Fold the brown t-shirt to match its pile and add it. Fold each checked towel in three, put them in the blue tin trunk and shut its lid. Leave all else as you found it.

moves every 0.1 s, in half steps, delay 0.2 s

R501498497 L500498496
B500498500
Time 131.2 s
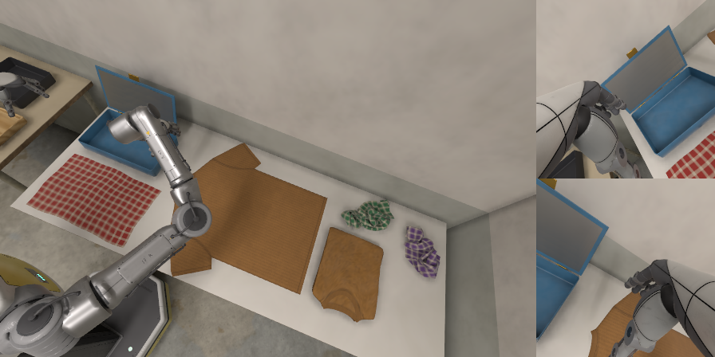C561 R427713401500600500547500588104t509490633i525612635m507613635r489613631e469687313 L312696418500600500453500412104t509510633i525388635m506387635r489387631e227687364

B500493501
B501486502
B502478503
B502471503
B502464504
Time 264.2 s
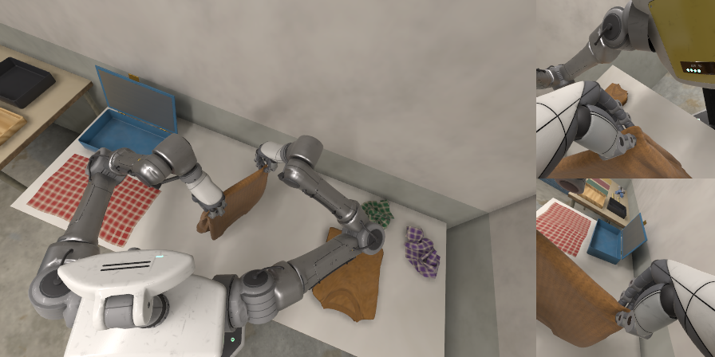C561 R526692366500600500426500567003t518545632i524563635m506564636r489558631e604689308 L482692325500600500419500558004t517457633i524437635m506437635r489441632e396695358

Rt501517493 Lt502480492 B506487447
Rt501517493 Lt502480492 B507485441
Rt501517493 Lt502480492 B508484435
Rt501517493 Lt502480492 B508483429
Rt501517493 Lt502480492 B508482424
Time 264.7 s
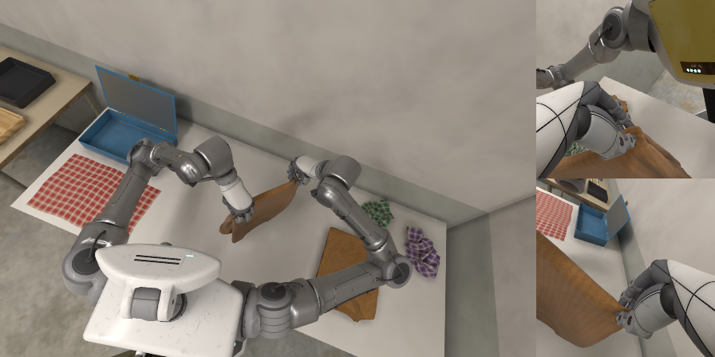C561 R556692354500600500440500580003t518545632i524563635m506564636r489558631e620689284 L504692322500600500431500572003t517457633i524437635m506437635r489441632e424695370

Rt501517493 Lt502481492 B508480421
R497496495t501517493 Lt502481492 B509479419
Rt501517493 Lt502481492 B509479417
Rt501517493 Lt502481492 B509480415
Rt501517493 Lt502481492 B509480416
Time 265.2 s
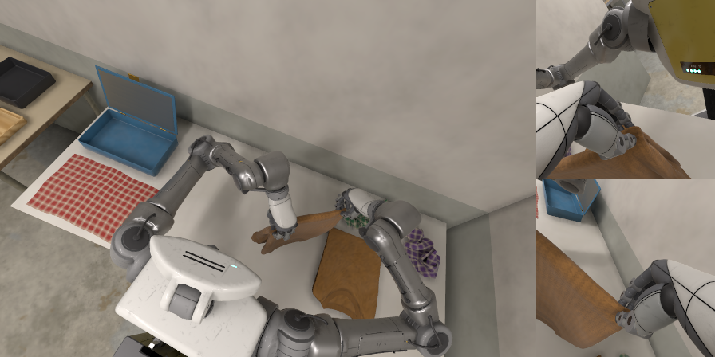C561 R595692326500600500466500594003t518545632i524563635m506564636r489558631e636689241 L536692310500600500454500589003t517457633i524437635m506437635r489441632e472695379

Rt501517493 Lt502481492 B509480418
Rt501517493 Lt502481492 B509480420
Rt501517493 Lt502481492 B508481423
Rt501517493 Lt502481492 B508482427
Rt501517493 Lt502481492 B508483432
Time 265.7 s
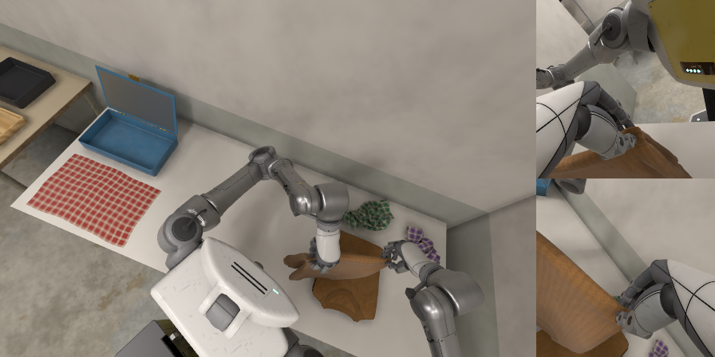C561 R625692286500600500495500600003t518545632i524563635m506563635r489558631e639689192 L565692288500600500483500599003t517457633i524437635m506437635r489441632e524695373

Rt501517493 Lt502481492 B507485438
Rt501517493 Lt502481492 B506486445
R495496503499500498500t501517493 Lt502481492 B505488452
Rt501517493 Lt502481492 B505490459
R496498502t501517493 Lt502481492 B504492467
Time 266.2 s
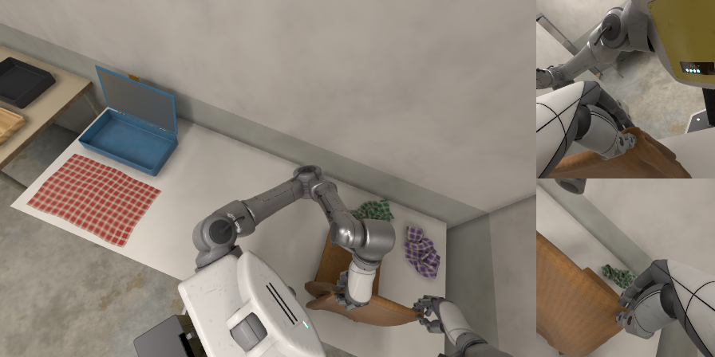C561 R640692249500600500519500598003t518545632i524563635m506563635r489558631e631689154 L581692266500600500507500600003t517456633i524437635m506437635r489441632e563695357

Rt501517493 Lt502481492 B503494476
Rt501517493 Lt502481492 B502497485
Rt501517493 Lt502481492
Rt501517493 Lt502481492
Rt501517493 Lt502481492
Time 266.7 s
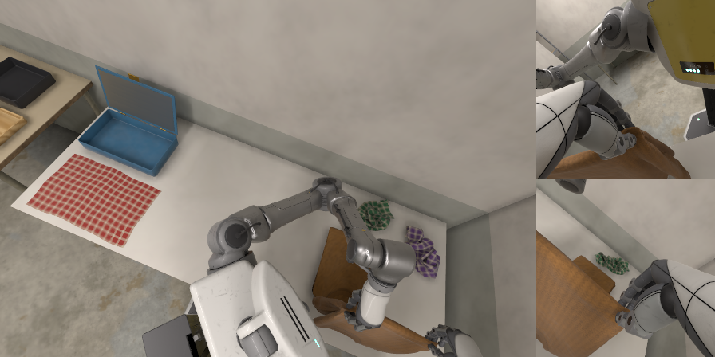C561 R643692234500600500528500596003t518545632i524563635m506563635r489558631e624689138 L586692255500600500516500599003t517456633i524437635m506437635r489441632e579695347

Rt501517493 Lt502481492
Rt501517493 Lt502481492
Rt501517493 Lt502481492
Rt501517493 Lt502481492
Rt501517493 Lt502481492
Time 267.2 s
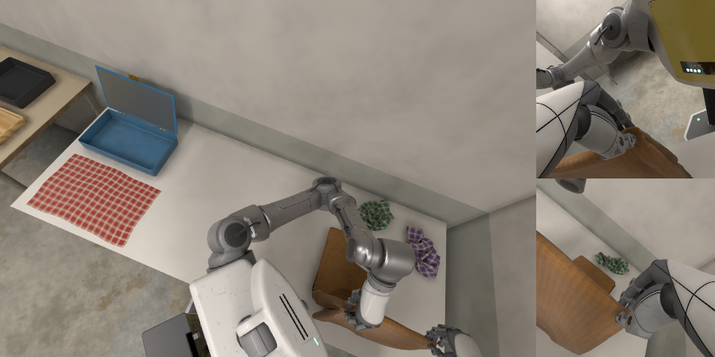C561 R643692234500600500528500596003t518545632i524563635m506563635r489558631e624689137 L586692256500600500516500599003t517456633i524437635m506437635r489441632e579695347

Rt501517493 Lt502481492
Rt501517493 Lt502481492
Rt501517493 Lt502481492
Rt501517493 Lt502481492
Rt501517493 Lt502481492
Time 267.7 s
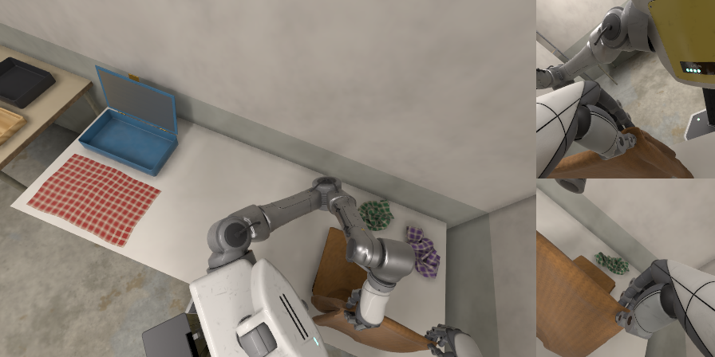C561 R643692234500600500528500596003t518545632i524563635m506563635r489558631e624689137 L586692256500600500516500599003t517456633i524437635m506437635r489441632e579695347

Rt501517493 Lt502481492
Rt501517493 Lt502481492
Rt501517493 Lt502481492
Rt501517493 Lt502481492
Rt501517493 Lt502481492
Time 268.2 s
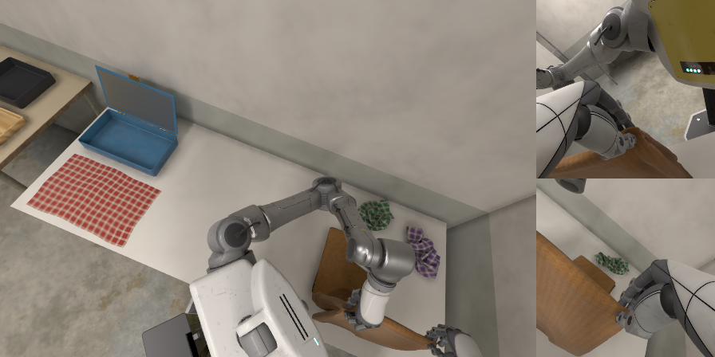C561 R643692234500600500528500596003t518545632i524563635m506563635r489558631e624689137 L586692256500600500516500599003t517456633i524437635m506437635r489441632e579695347

Rt501517493 Lt502481492
Rt501517493 Lt502481492
Rt501517493 Lt502481492
Rt501517493 Lt502481492
Rt501517493 Lt502481492
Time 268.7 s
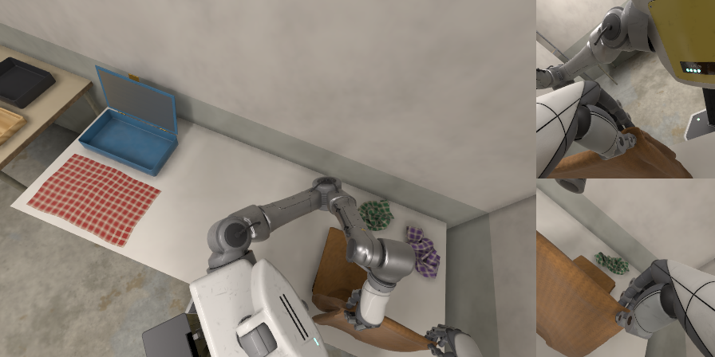C561 R643692234500600500528500596003t518545632i524563635m506563635r489558631e624689137 L586692256500600500516500599003t517456633i524437635m506437635r489441632e579695347

Rt501517493 Lt502481492
Rt501517493 Lt502481492
Rt501517493 Lt502481492
Rt501517493 Lt502481492
Rt501517493 Lt502481492
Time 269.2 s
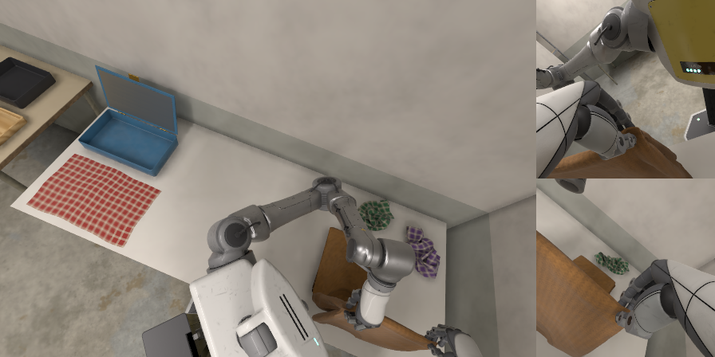C561 R643692234500600500528500596003t518545632i524563635m506563635r489558631e624689137 L586692256500600500516500599003t517456633i524437635m506437635r489441632e579695347

R496510497t501517493 L496510497t502481492
R495526494t501517493 L495526496t502481492
R496532493t501517493 L495534494t502481492
R497532495t501517493 L495532496t502481492
R497528499t501517493 L497528499t502481492
R496524502t501517493 L496522502t502481492
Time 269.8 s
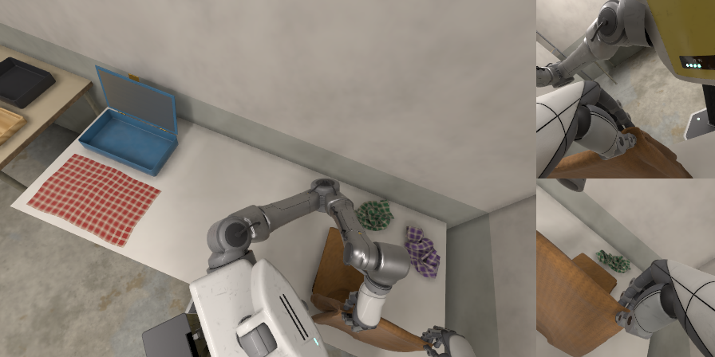C561 R643698233500600500528500596003t518545632i524563635m506563635r489558631e622691135 L586698255500600500516500599003t517456633i524437635m506437635r489441632e579698347

R500518509t501517493 L498518510t502481492
R503514519t501517493 L503516519498500501500t502481492
R509510531498500501500t501517493 L510512533496500502500t502481492
R514508545496500502500t501517493 L515510546496500500500t502481492
R516510553496500500500t501517493 L516510553494500501500t502481492
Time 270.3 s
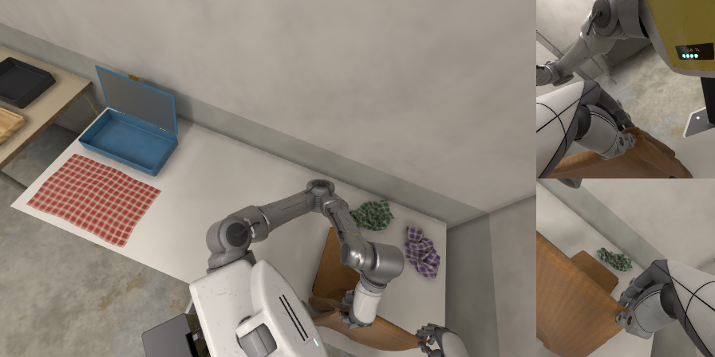C561 R643703234500600500528500596003t518545632i524563635m506563635r489558631e622695136 L587703256500600500516500599003t517456633i524437635m506437635r489441632e576704349

R516512553496500500500t501517493 L516512553495500503500t502481492
R516514548t501517493 L514514549496500502500t502481492
R514516545498500501500t501517493 L514516545496500502500t502481492
R513520543498500501500t501517493 L513522543496500502500t502481492e470532520
R513522543497500499500t501517493 L514526545496500500500t502481492
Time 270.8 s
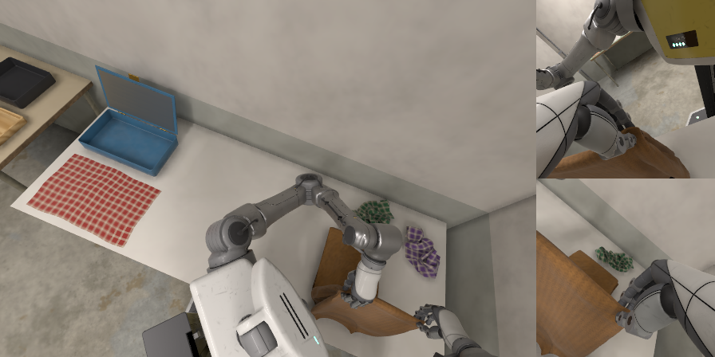C561 R649708248498600496528504596003t518545632i524563635m506563635r489558631e630698149 L592707270498600494516506599003t517456633i524437635m506437635r489441632e568710357

R514526545497500499500t501517493 L513528547496500500500t502481492
R513528547497500499500t501517493 L513528547496500502500t502481492
R512532545t501517493 L514530545496500502500t502481492
R514532545498500501500t501517493 L514532545t502481492
R516532544498500501500t501517493 L514534545496500502500t502481492
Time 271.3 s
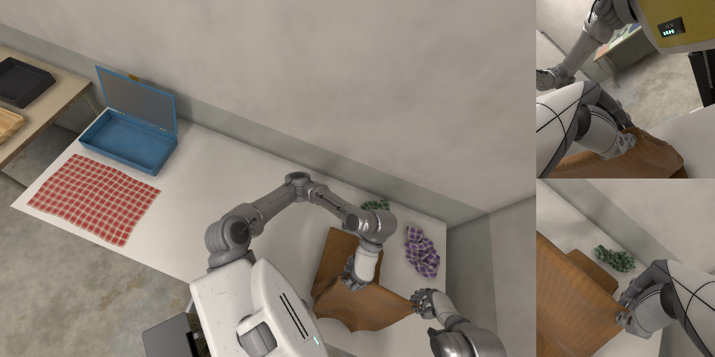C561 R653715260497600493527508596003t518545632i524563635m506563635r489558631e634702161 L596715282496599490516511598003t518456633i524437635m506437635r489441632e560717363

R516534544497500499500t501517493 L514536545t502481492
R514538545497502499500t501517493 L514538545496500500500t502481492
R514540545497502499500t501517493 L515540546496500500500t502481492
R514542545497500499500t501517493 L515542546496500502500t502481492
R514544545497500499500t501517493 L514544545496500502500t502481492
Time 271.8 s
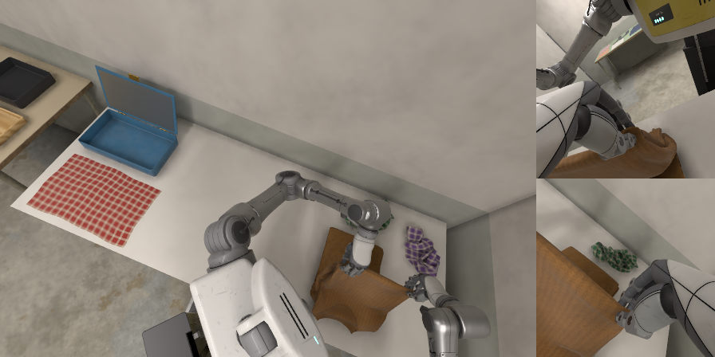C561 R658725272496599490528511595002t518545632i524563635m506563635r489558631e637707172 L601725293495599486516515598003t518456633i524437635m506437635r489441632e551723367

R515544542498500501500t501517493 L513546543t502481492
R515544542498500501500t501517493 L516546544496498500500t502481492
R513544543497500499500t501517493 L516544544t502481492
R513544543497500499500t501517493 L513544543496500502500t502481492
R515544542t501517493 L512544541t502481492
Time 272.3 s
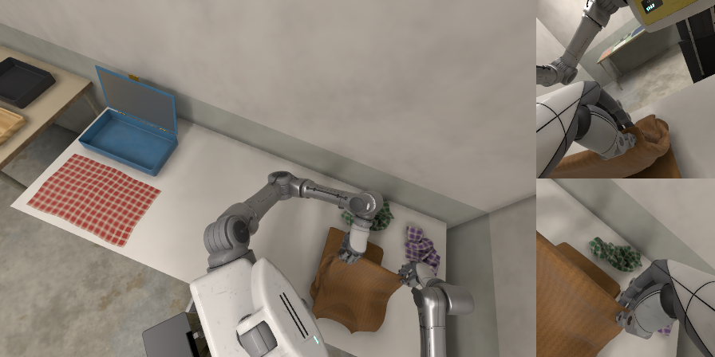C561 R662737283495599487527514595002t518545632i524563635m506563635r489558631e637712184 L606738305493598482515519597003t518456633i524437635m506437635r489441632e544729369

R514542540498500501500t501517493 L514542540498500501500t502481492e490492512
R514542540t501517493 L514542540496500500500t502481492e492486515
R514542540497500499500t501517493 L515542542t502481492
R514542540t501517493 L514544540498500501500t502481492
R514542540t501517493 L514542540498500501500t502481492
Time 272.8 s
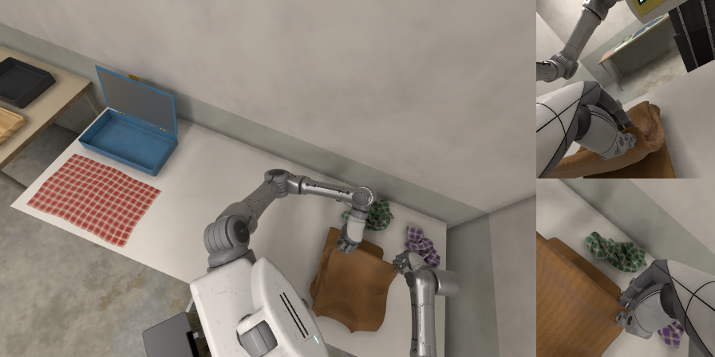C561 R667750294493599485527517595002t518545632i524563635m506563635r489558631e637715196 L610750317492597478515523596003t518456633i524437635m506437635r489441632e540729371

R513542538499500498500t501517493 L513540538498500501500t502481492
R512540537497502499500t501517493 L513540538498500501500t502481492
R511538535t501517493 L512538537498500501500t502481492
R513534534500500500500t501517493 L511534535497500499500t502481492
R512530532500500500500t501517493 L512532532497500499500t502481492
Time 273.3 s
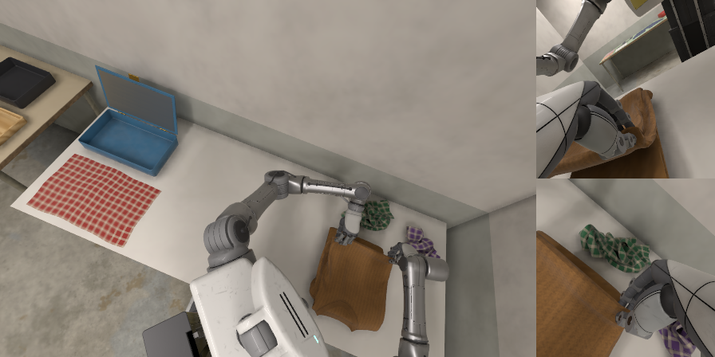C561 R671761305493598482527519594002t518545632i524563635m506563635r489558631e635718208 L614761327490596475515526595003t518456633i524437635m506437635r489441632e541730370

R511530530t501517493 L511530530498500501500t502481492e518488495
R510528528499500498500t501517493 L510528528t502481492e520476503
R510526528497500499500t501517493 L510526528500500500500t502481492e521478501
R509524527t501517493 L508524529t502481492
R508524525t501517493 L509522527498500501500t502481492
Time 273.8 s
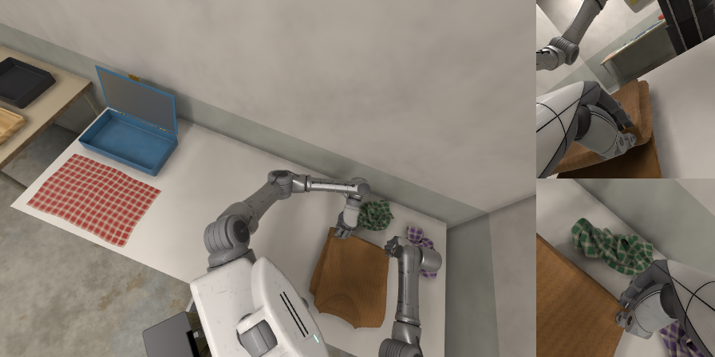C561 R674770314492598481527521594002t518545632i524563635m506563635r489558631e632718220 L617770336489596473515528595003t518456633i524437635m506437635r489441632e543729369

R508522525t501517493 L508522525t502481492
R507518523500500500500t501517493 L507520521t502481492
R505512513t501517493 L505512513500498500500t502481492
Rt501517493 Lt502481492
Rt501517493 L497498499502500499500t502481492
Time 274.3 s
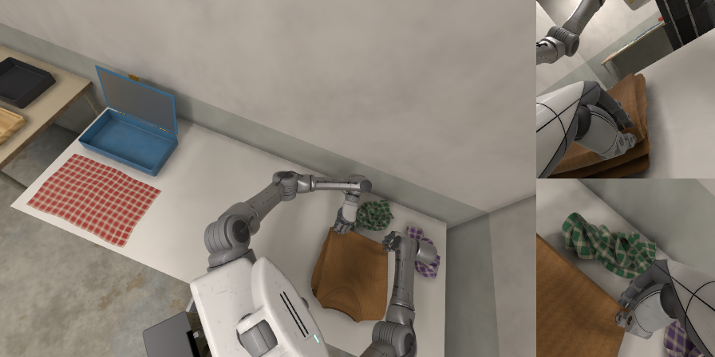C561 R677777321492598480527522594002t518545632i524563635m506563635r489558631e628716233 L620777343489595471514530594003t518456633i524437635m506437635r489440632e548727367

Rt501517493 Lt502481492
Rt501517493 Lt502481492
Rt501517493 L499498498t502481492
R498498496t501517493 Lt502481492
Rt501517493 Lt502481492
R497498495t501517493 Lt502481492
Rt501517493 Lt502481492
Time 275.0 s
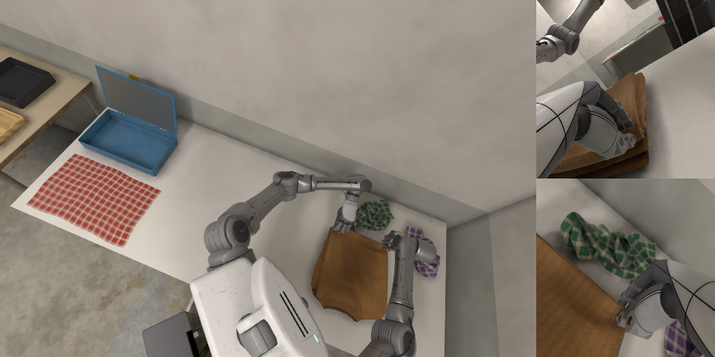C561 R677777321492598480527522594002t518545632i524563635m506563635r489558631e627716234 L620777343489595471514530594003t518456633i524437635m506437635r489440632e548727367

R498498496t501517493 Lt502481492
Rt501517493 Lt502481492
Rt501517493 Lt502481492
R498498496t501517493 Lt502481492
Rt501517493 Lt502481492
Rt501517493 Lt502481492
Rt501517493 Lt502481492
Rt501517493 Lt502481492
Rt501517493 Lt502481492
Rt501517493 Lt502481492
Rt501517493 Lt502481492
Rt501517493 Lt502481492
Rt501517493 Lt502481492
Rt501517493 Lt502481492
Rt501517493 Lt502481492
Rt501517493 Lt502481492
Rt501517493 Lt502481492
Rt501517493 Lt502481492
Rt501517493 Lt502481492
Rt501517493 Lt502481492
Rt501517493 Lt502481492
Rt501517493 Lt502481492
Rt501517493 Lt502481492
Rt501517493 Lt502481492
Rt501517493 Lt502481492
Rt501517493 Lt502481492
Rt501517493 Lt502481492
Rt501517493 Lt502481492
Rt501517493 Lt502481492
Rt501517493 Lt502481492
Rt501517493 Lt502481492
Rt501517493 Lt502481492
Rt501517493 Lt502481492
Rt501517493 Lt502481492
Rt501517493 Lt502481492
Rt501517493 Lt502481492
R500500500t501517493 L501502502t502481492
R502502504t501516494i499488496m500493497 L505506504t501483493i499512495
R501502502t501514494i499489496 L505504504t501487495i499510497m500505498
Rt501513495m500494498 L501500502500500500500t501488496
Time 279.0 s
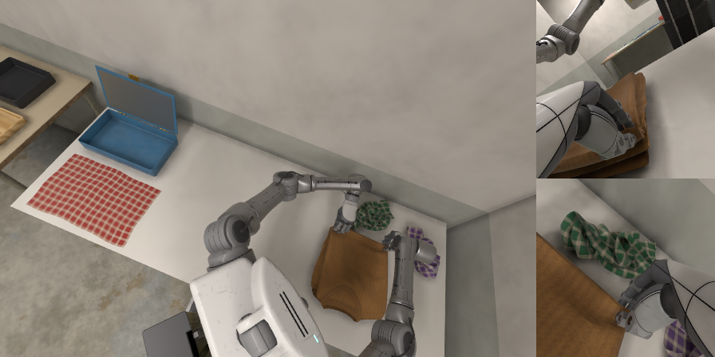C561 R677777321492598480527522594002t518545632i524563635m506563635r489558631e627716234 L620777343489595471514530594003t518456633i524437635m506437635r489440632e549726367

R499498498t500509497i499492497m499495498r500501500 Lt500491497i499507498m500504499r500502500
Rt499501500i500497499m499498499r500504500 L499498498t500498499i500503499m500502499r500499500
Rt499493501i500502500m500502499r500508500 Lt499506501i501497500m500498500r500495499
Rt499492501i500503500 Lt499507501r500494499
Rt499492501 L499498498i500496500m500498500r500495499
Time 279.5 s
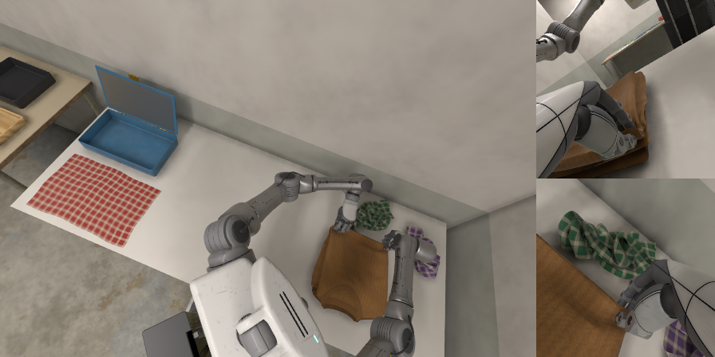C561 R678778322492598480527522594004t517543633i525563635m506563636r489559631e627715236 L621778345489595471514530594005t517458634i524438635m506437636r489440632e550726366

Rt499494501i500502500m500501500 Lt500503500r500498500
Ri500500501 Lt500500499
Rt499496500i500502500m500502500r500502500 Lm500499499
Rr500503500 Lt500501500i500498500m500498500r500498500
Rt500499500r500502500
